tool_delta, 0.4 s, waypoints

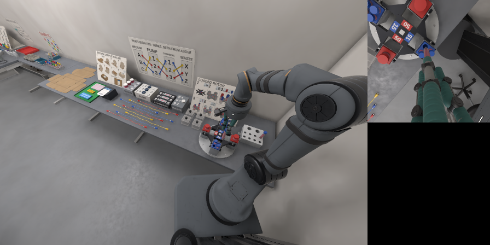R 235 548 379, 2 100 1, 83 -2 -55, 20. Base. Camera 1632, 0 79 61, 100 0 0

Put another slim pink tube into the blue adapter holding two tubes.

R493494567503496501494 B500500500
